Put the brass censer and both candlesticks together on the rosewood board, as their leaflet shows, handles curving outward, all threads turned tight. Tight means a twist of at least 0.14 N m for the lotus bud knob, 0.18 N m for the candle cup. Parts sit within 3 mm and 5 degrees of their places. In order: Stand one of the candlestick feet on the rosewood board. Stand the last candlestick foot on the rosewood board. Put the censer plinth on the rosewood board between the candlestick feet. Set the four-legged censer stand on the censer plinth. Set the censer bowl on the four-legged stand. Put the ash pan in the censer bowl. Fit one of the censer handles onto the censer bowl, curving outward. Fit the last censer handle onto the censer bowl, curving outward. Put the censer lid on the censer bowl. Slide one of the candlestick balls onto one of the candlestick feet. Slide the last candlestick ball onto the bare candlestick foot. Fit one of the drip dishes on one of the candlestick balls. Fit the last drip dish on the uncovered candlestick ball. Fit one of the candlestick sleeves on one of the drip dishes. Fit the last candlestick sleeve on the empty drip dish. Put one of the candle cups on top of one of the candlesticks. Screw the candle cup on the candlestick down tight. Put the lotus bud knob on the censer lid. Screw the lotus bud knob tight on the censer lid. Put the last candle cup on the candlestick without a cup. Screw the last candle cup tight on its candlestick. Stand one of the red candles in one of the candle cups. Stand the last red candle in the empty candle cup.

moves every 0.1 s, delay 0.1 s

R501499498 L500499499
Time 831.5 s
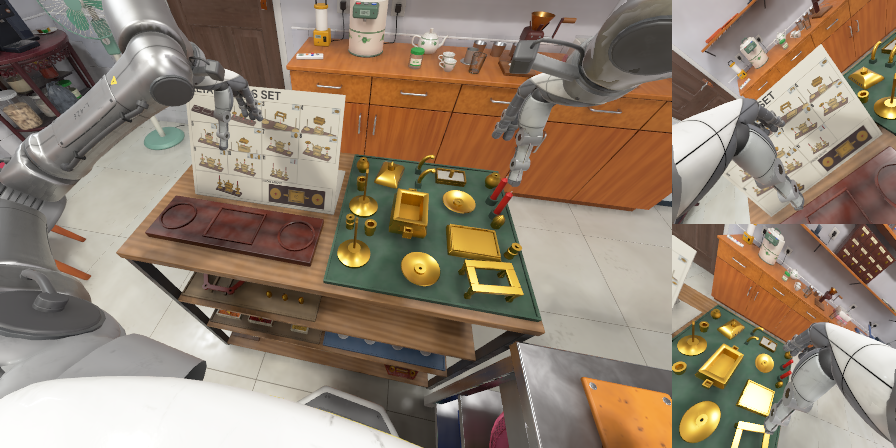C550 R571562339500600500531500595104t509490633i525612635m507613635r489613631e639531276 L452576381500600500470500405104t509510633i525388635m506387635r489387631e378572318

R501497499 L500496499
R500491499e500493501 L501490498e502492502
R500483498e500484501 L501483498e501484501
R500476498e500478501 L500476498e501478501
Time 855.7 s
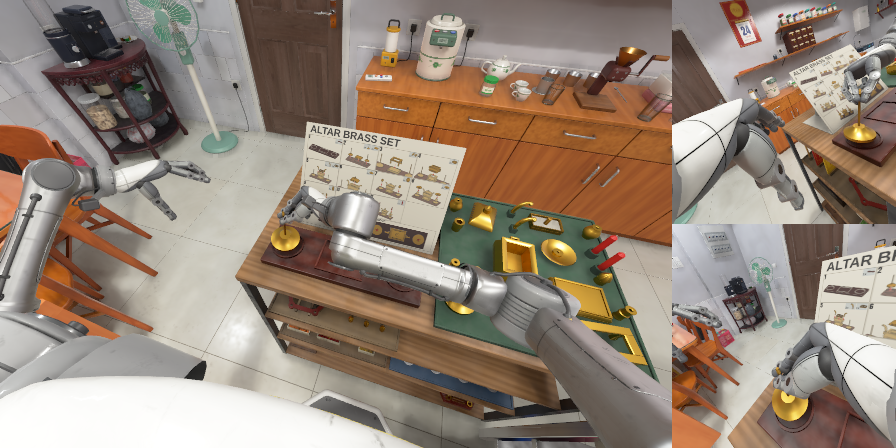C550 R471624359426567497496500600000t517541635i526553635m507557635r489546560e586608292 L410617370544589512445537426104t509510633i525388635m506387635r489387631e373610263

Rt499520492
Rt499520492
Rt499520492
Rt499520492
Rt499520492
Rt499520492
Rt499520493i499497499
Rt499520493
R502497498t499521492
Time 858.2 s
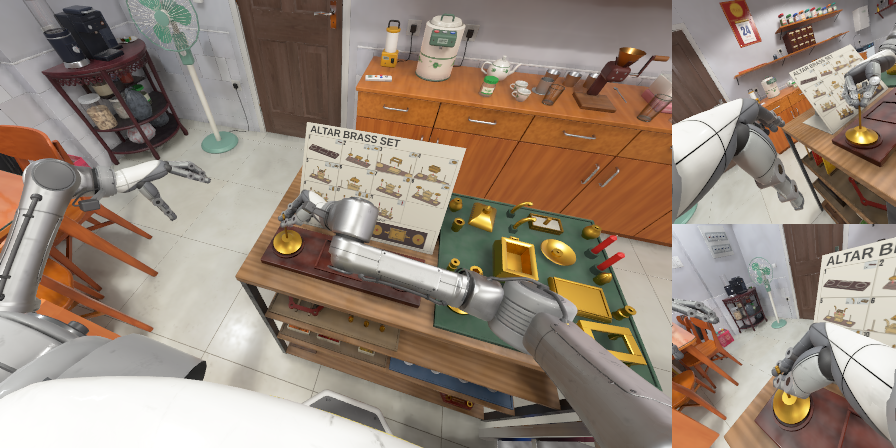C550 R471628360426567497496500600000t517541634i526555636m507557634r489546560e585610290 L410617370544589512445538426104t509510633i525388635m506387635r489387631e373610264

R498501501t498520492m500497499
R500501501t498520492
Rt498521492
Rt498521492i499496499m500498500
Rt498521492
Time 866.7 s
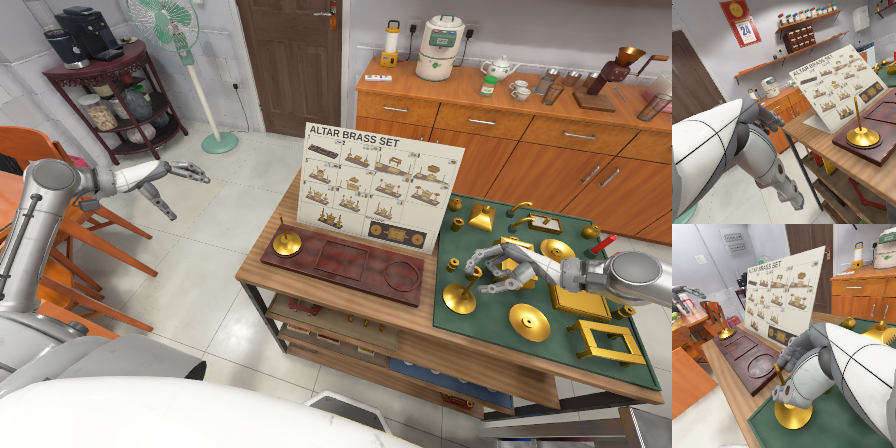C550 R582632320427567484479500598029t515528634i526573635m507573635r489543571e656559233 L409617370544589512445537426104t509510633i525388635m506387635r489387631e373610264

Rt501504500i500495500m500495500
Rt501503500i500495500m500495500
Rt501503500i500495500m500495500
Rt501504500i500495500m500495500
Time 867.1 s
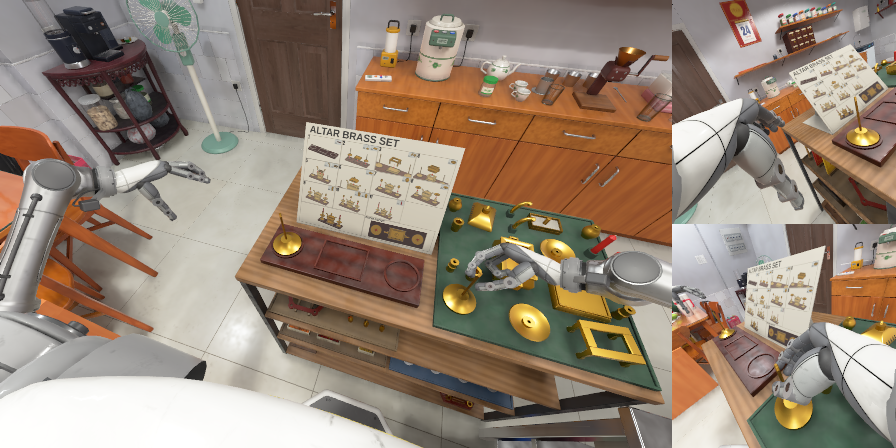C550 R582632320427567484479500598016t516534634i526566636m507566636r489543571e656559233 L409617370544589512445537426104t509510633i525388635m506387635r489387631e373610264

Ri500495500m500495500
Rt501504500i500494500m500494500
Rt501504500i500494500m500494500
Ri500494500m500495500
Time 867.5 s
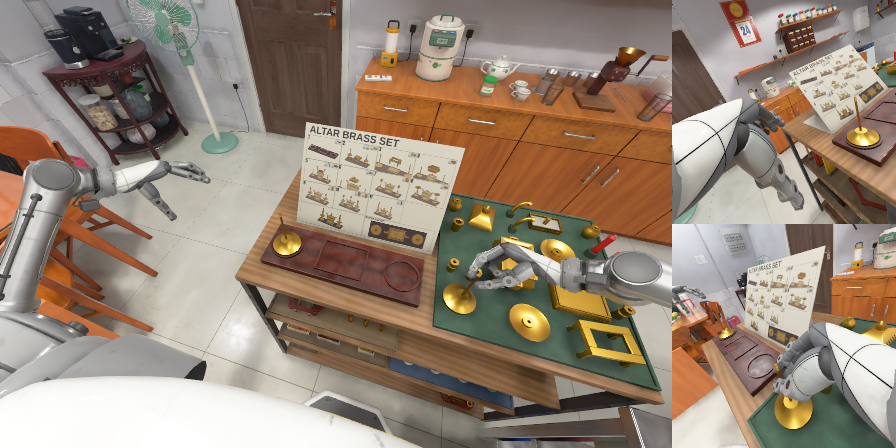C550 R582632320427567484479500598006t516538634i526560636m507560636r489543571e656559233 L409617370544589512445537426104t509510633i525388635m506387635r489387631e373610264

Rt500500501i500498499m500498499
Rt500506498i499497498m499496497r500500499
R500500498t501513495i498495497m499494496r500500497
Rt501515494m499493496
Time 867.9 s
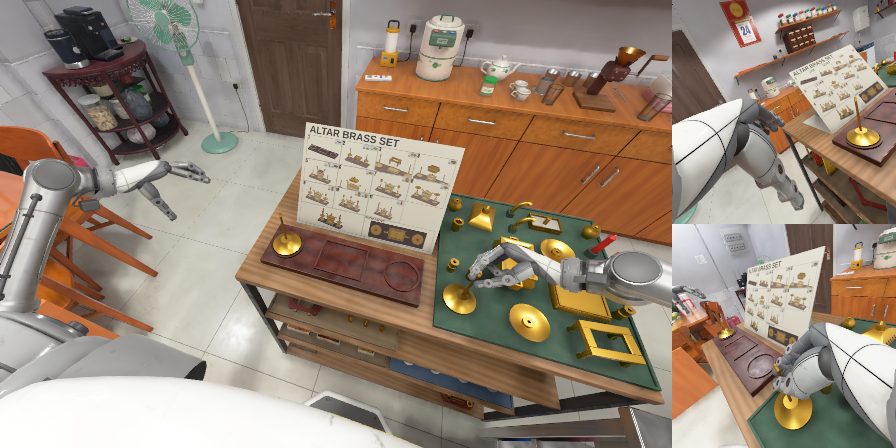C550 R582632320427567484479500598001t517539635i526556635m507557636r489543571e656559233 L409617370544589512445537426104t509510633i525388635m506387635r489387631e373610264

Rt501510497i499496499m500495498r500500497
Rt500509497r500500497
Rt500509497r500500497
Rt500510496r500500497
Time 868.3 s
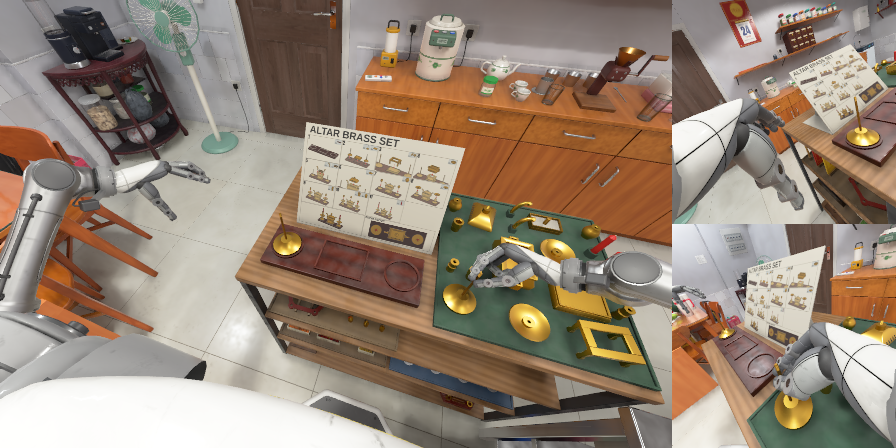C550 R582632320427567484479500598000t517541634i526555635m507557635r489543567e656559233 L409617370544589512445537426104t509510633i525388635m506387635r489387631e373610264

Rt500510496r500501497
Rt500510496r500501497
R500497499t500510497r500501497
R500494499t500510497
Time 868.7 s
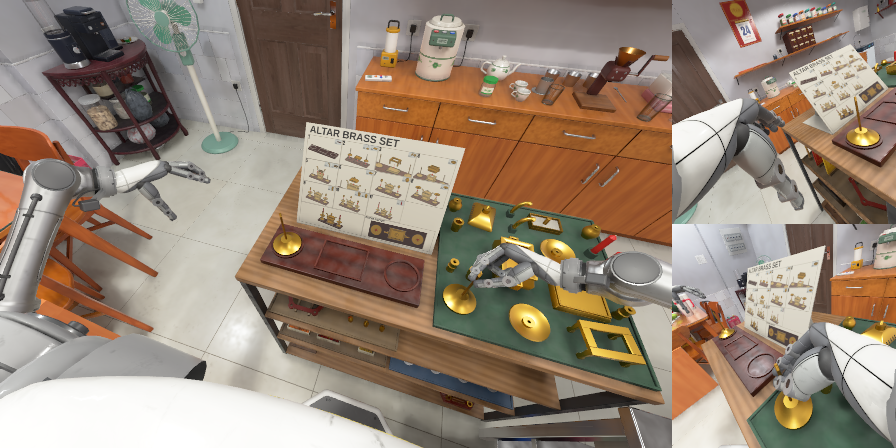C550 R582632320427567484479500598000t517541633i526555635m507557635r489544563e656559233 L409617370544589512445537426104t509510633i525388635m506387635r489387631e373610264

R500490499t500511496m499494497r500501498
R500485499t500513496i499496498m499494497
R500481499t500514495i498495498m499493497r500502499
R500480499t500515495e501486500
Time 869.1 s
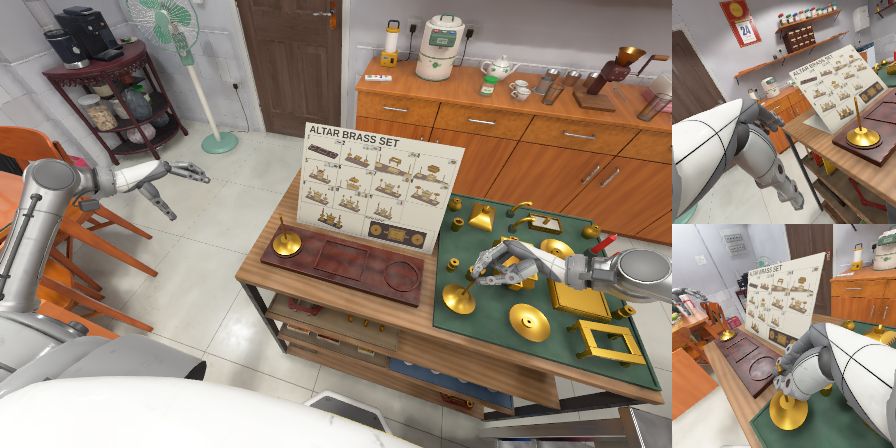C550 R582628320427567484479500598000t517541634i525555635m506556635r489545561e656556232 L409617370544589512445537426104t509510633i525388635m506387635r489387631e372610264

R501484499t500514495
R500489499t500514494m500493496
R500494499t500514494i499494497
R500496499t499514494
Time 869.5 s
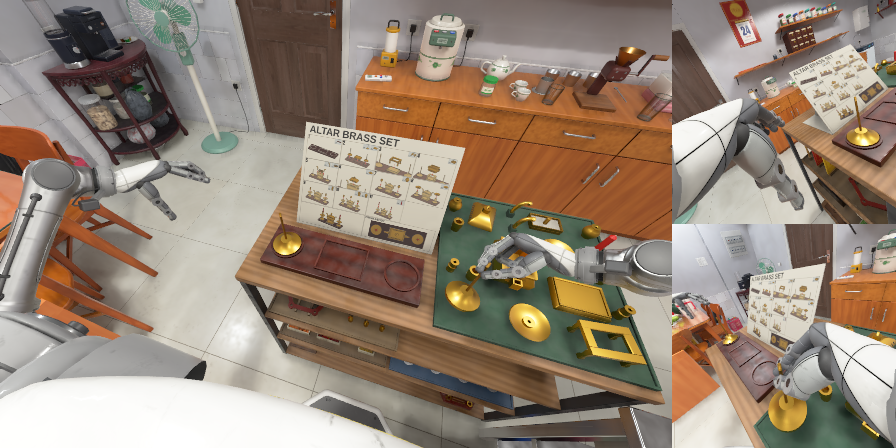C550 R582622320427567484479500598000t517542633i525555635m506556635r489547560e657551231 L409617370544589512445537426104t509510633i525388635m506387635r489387631e372610264

Rt499514495i499495498
Rt499514495
Rt499514495
Rt499514495
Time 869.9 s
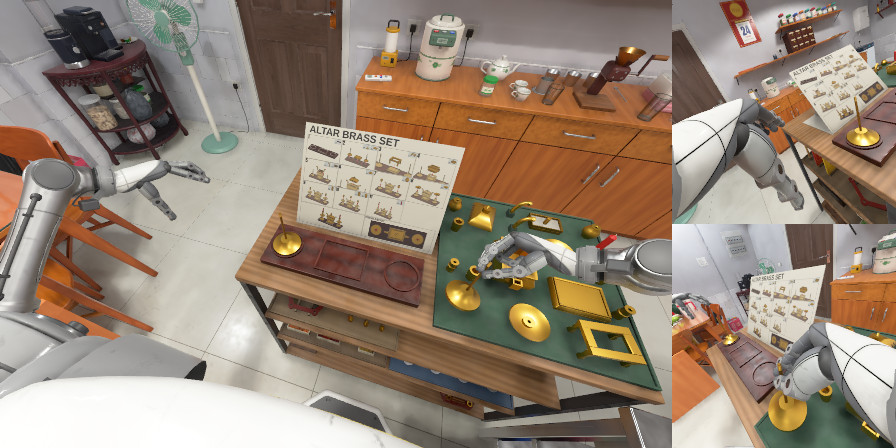C550 R582622320427567484479500598000t517542633i525555635m506556635r489547560e657551231 L409617370544589512445537426104t509510633i525388635m506387635r489387631e372610264

Rt499514495
Rt499514495
R496499502500501500500t498514495
R487499506500502500500t498514495
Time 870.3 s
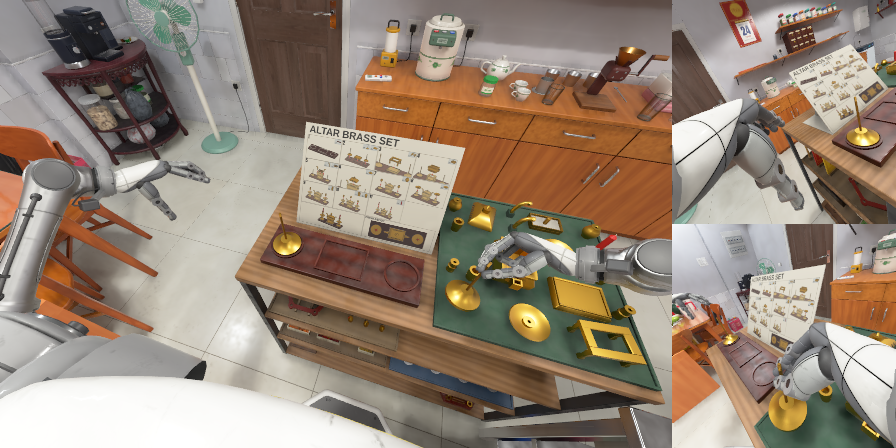C550 R582622320427567485479500598000t517542633i525555635m506556635r489547560e657551231 L409617370544589512445537426104t509510633i525388635m506387635r489387631e372610264

R481498509500503500500t498514495m500494497
R480498510500504500500t498515494
R483499510500504500500t498514494i499496498e496488523
R483498508500503500500t498514495e496491522 Le500500502
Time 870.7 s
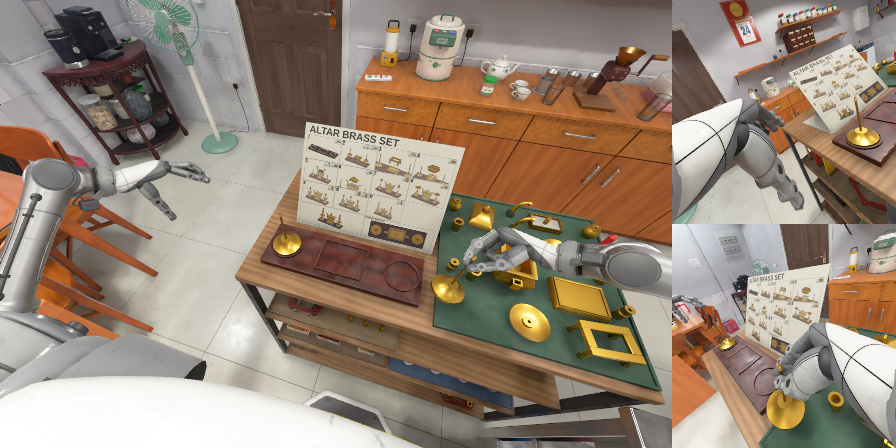C550 R574622324427567487483500599000t517542633i525555635m507556635r489547560e656548238 L409617370544589512445537426104t509510633i525388635m506387635r489387631e372610264

R481498507t498514495e498513510 Le500500501
R472498510500503501500t497514495e498549498
R464499516500507501500t497514495e492575498
R463499519501509501500t497514495e486574504
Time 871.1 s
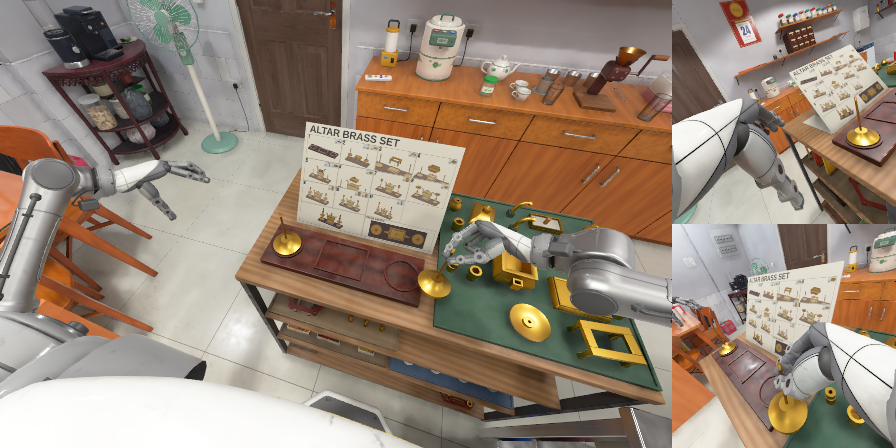C550 R564622329426567489487501599000t517542633i525555635m507556635r489547560e655555243 L409617370544589512445537426104t509510633i525388635m506387635r489387631e372610264

R466499519502508501500t497514495
R475502514501506501500t497514495
R487507507t497514495m499493497
R495508502t497514495
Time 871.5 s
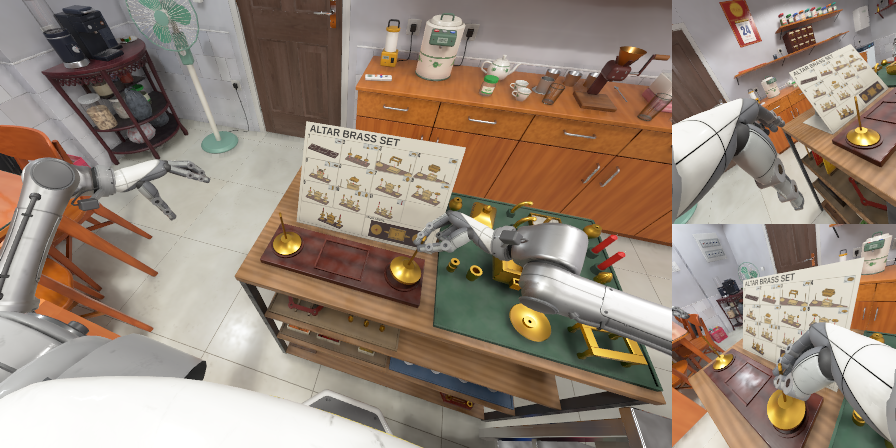C550 R551623337426567496496501600000t517542633i525555634m507556635r489547560e649579246 L410617370544589512445537426104t509510633i525388635m506387635r489387631e373610264

R499505499t497514495
R501502499t497514495
Rt496514495
Rt496514495
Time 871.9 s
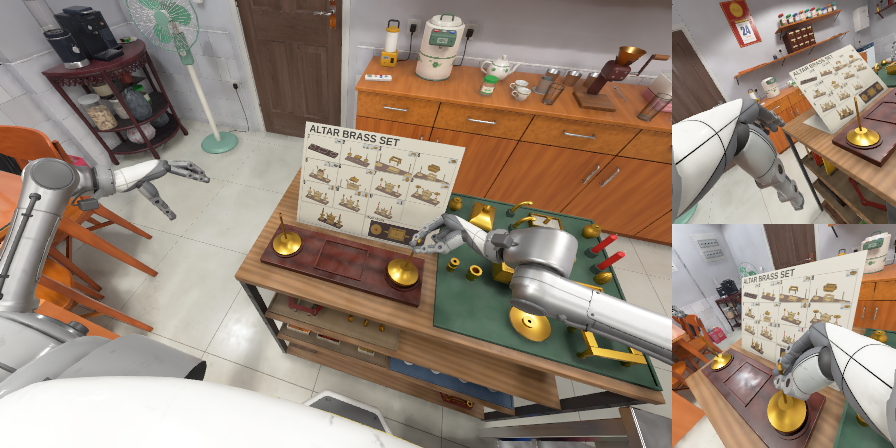C550 R550625337425567497496500600000t517542633i525555635m507556635r489547560e647583247 L409617370544589512445537426104t509510633i525388635m506387635r489387631e372610264

Rt496514495
R501498498t496514495i499496499
Rt496514495
Rt496514494
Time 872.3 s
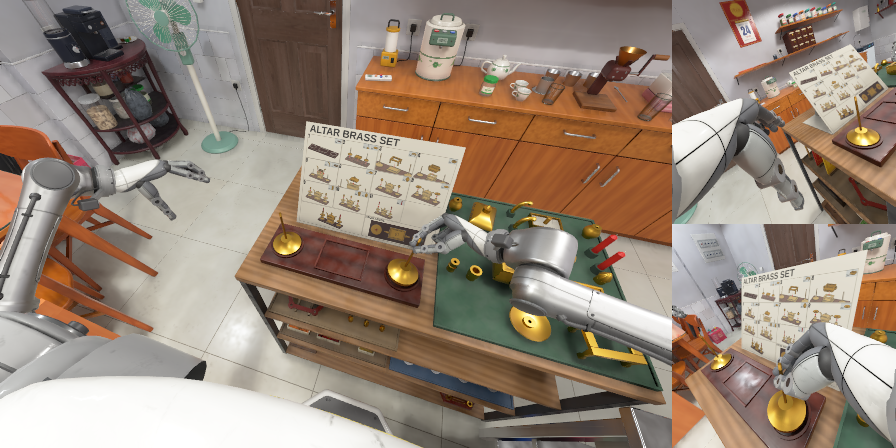C550 R550625337425567497496500600000t517542634i525556635m507556635r489547560e647583246 L410617370544589512445537426104t509510633i525388635m506387635r489387631e372610264

Rt496514494
Rt495514494
R501500499t495514494
R502501499t495514494
